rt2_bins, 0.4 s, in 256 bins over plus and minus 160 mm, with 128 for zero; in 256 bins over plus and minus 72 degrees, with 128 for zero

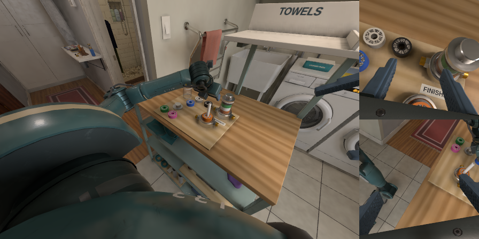R 381 -44 306, -26 74 -62, 77 55 34, 110. L 568 280 131, 68 5 -73, 7 -100 0, 63. Base. Camera 91 56 438, 55 49 -68, 67 -74 0

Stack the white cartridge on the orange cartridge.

0 128 128 128 128 128 128 0 151 158 122 128 128 145 109 128 128 128
